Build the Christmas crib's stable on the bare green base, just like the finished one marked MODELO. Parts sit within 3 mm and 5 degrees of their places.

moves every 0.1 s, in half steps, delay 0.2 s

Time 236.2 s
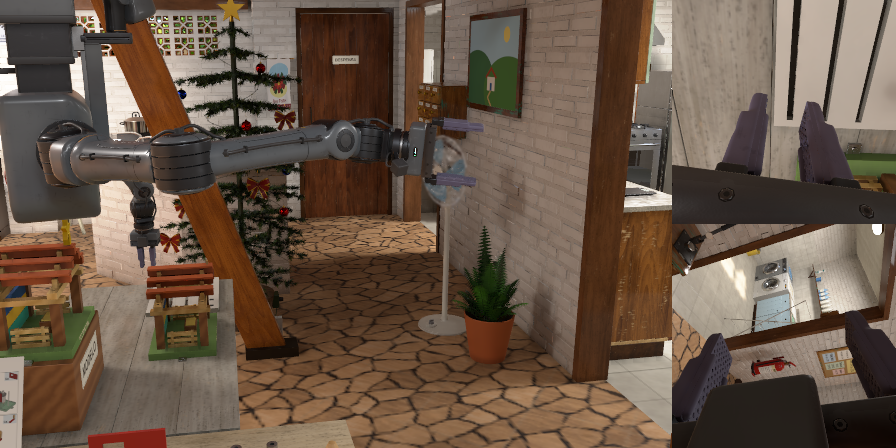C515 R570556572599510486508401488094e438551525 L328692825500600506600500505028e305565773

B551539520
B549537519
B545534518
B540530516
B534526514
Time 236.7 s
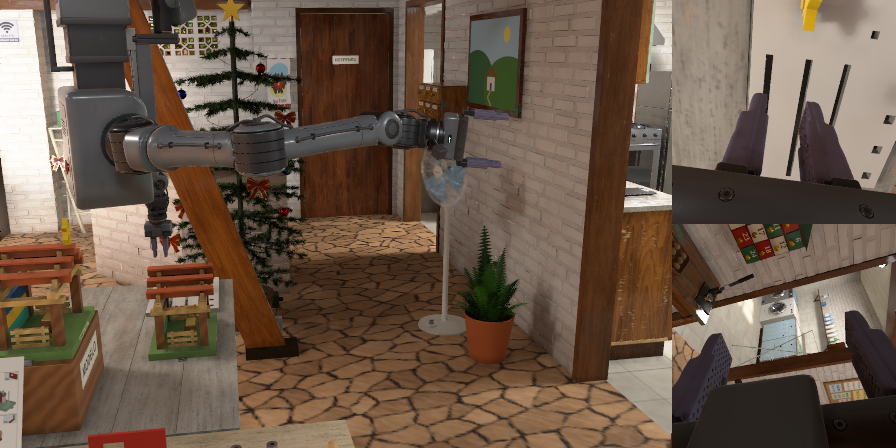C515 R593556621599509494509401489094e465551565 L332691855499600506599500512028e312565801

B528521511
B522516508
B515510506
B507505503
hold
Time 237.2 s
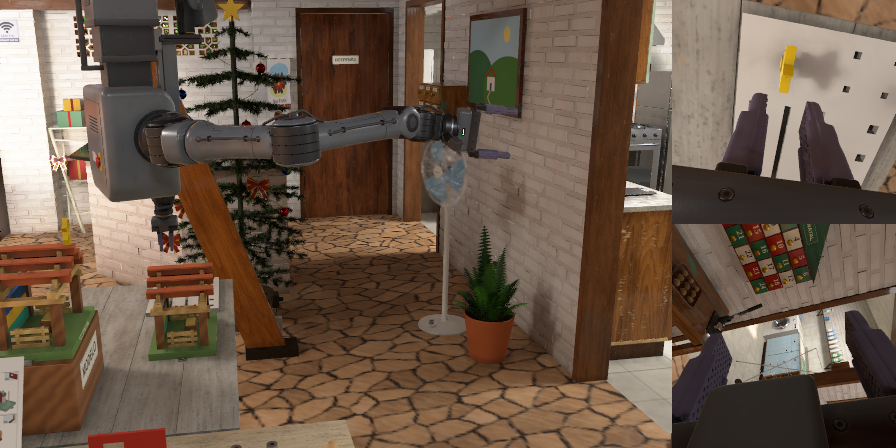C515 R604556650600510498509401489094e480551591 L332691872499600506599500517028e316565819

hold
hold
hold
hold
hold
R500502500 L500502500
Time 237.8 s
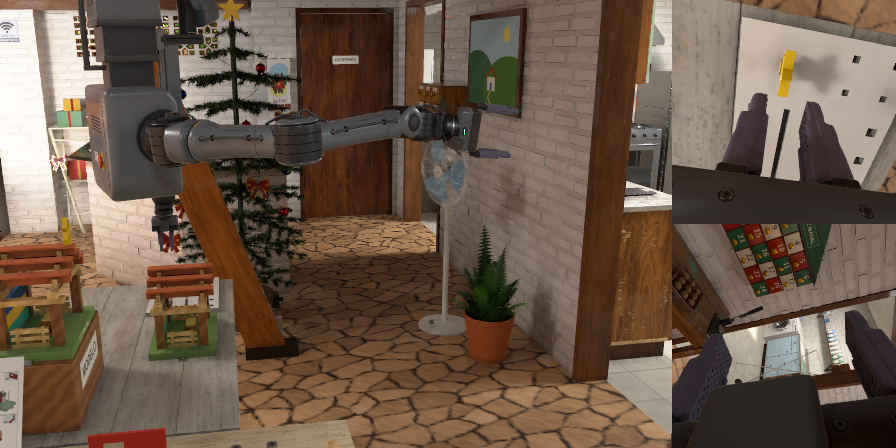C515 R604556651600510499509401489094e481551593 L332691873499600506599500517028e316565821

R500514500e500514500 L500514500e500514500
R500530500e500532500 L500530500e500530500
R500542500e500540500 L499542498e500540500
R500544500e500540500 L500544500e500542500
R500538500e500542500 L501538502e497540500
R500524500e500530500 L500524500e496528498
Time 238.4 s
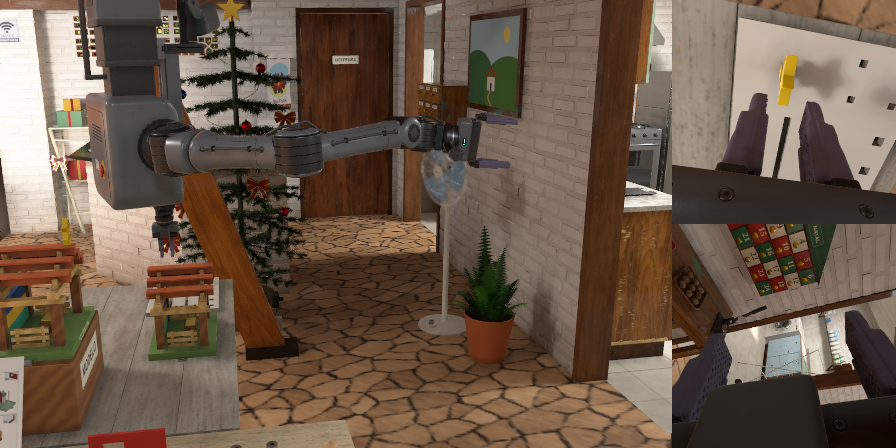C515 R604563651600510499509401489094e481557593 L332699872499600506599500517028e316571821

hold
hold
hold
hold
hold
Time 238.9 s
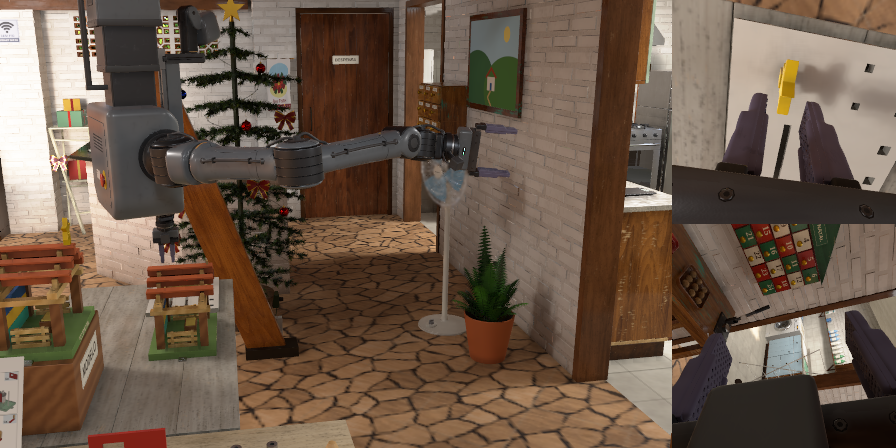C515 R604568651600510499509401489094e481563593 L332703873499600506599500517028e316577821

L501522504494500499500
L503542508490500497500
L504542505492500499500
L501532502
L498528501
L500528500
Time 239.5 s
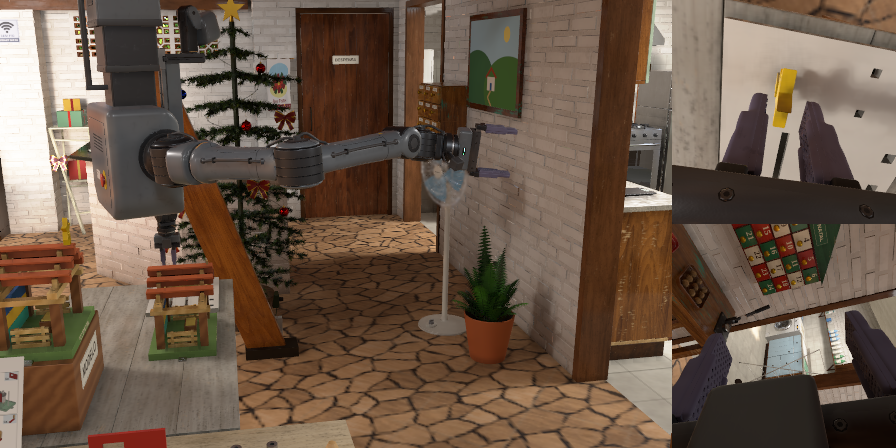C515 R604568651600510499509401489094e481563593 L333710874500600500599500517028e323584822

L502528499
L500526500500500500500
L500516500
hold
hold
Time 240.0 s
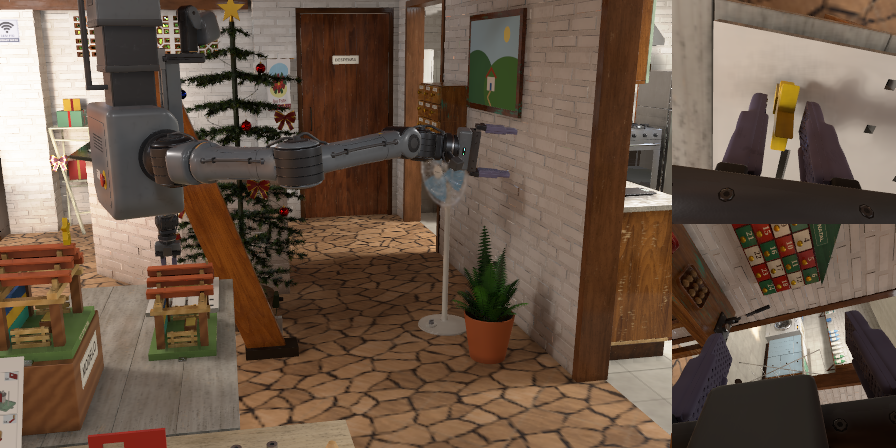C515 R604568651600510499509401489094e481563593 L333718874500600500599500517028e328590822

L501500502500500500472
hold
L500500500
hold
hold
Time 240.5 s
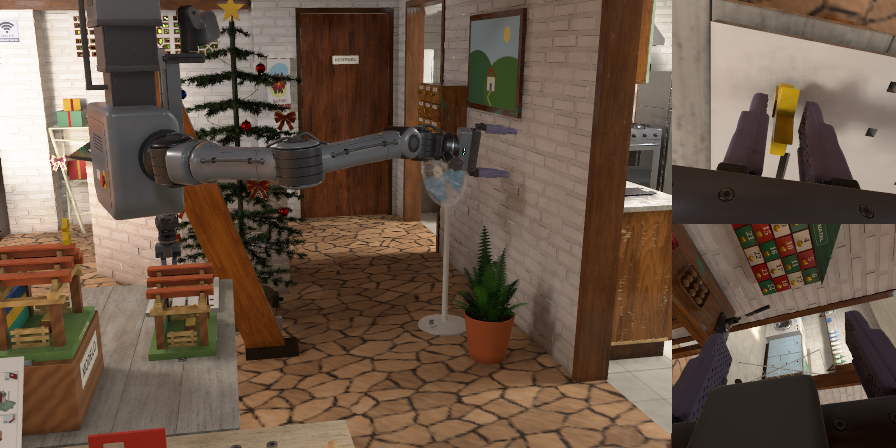C515 R604568651600510499509401489094e481563593 L333719874500600500599500517020e328591822

hold
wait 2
L500470500
L502440496
L504416492
L511406484
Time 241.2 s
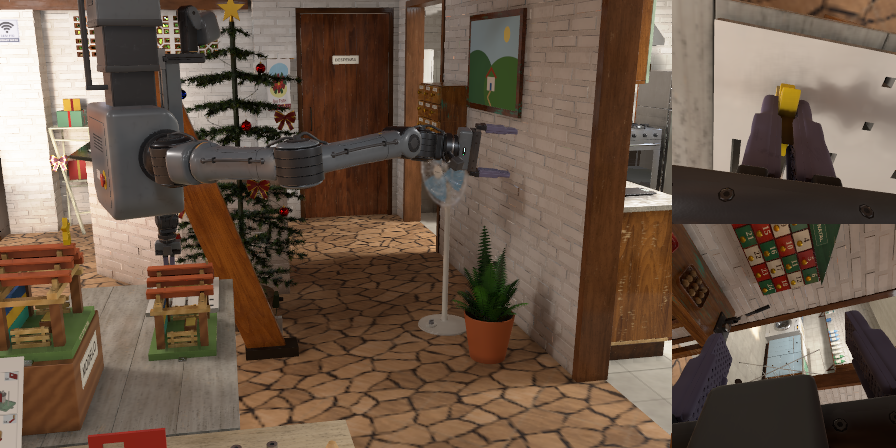C515 R604568651600510499509401489094e481563593 L333714873500600501598500517012e327589822

L518404474
L523406465
L529412455
L534420446
L540428440e453482475
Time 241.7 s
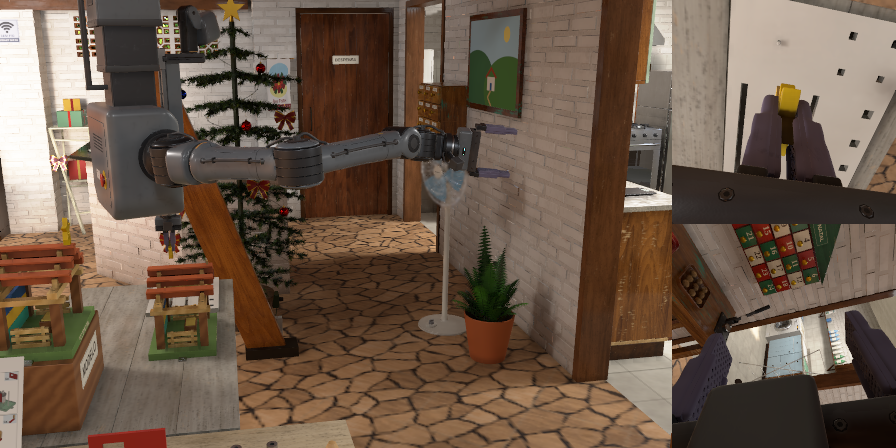C515 R604568651600510499509401489094e481563593 L337688867500600501599500517012e309571818

L546434435497498500500
L548440428
L547444427
L550446427
L550448427
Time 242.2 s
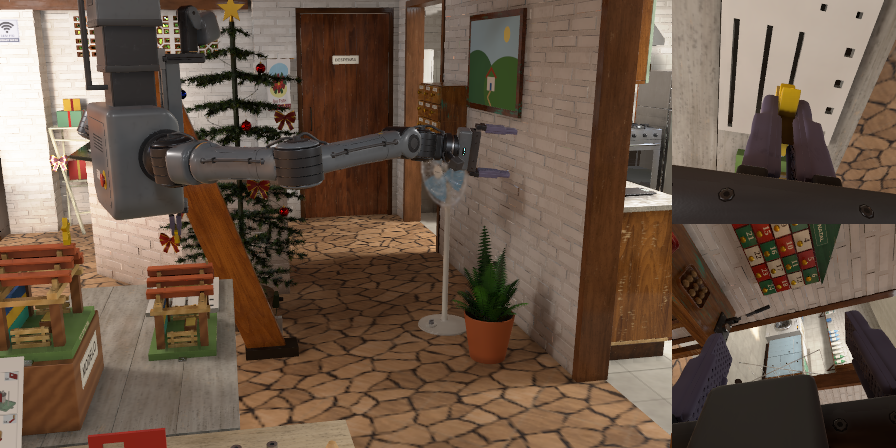C515 R604568651600510499509401489094e481563593 L349669849500600500598500518012e297566811

L546452432
L539458443
L522476466
L507494490
L502500499500500500500
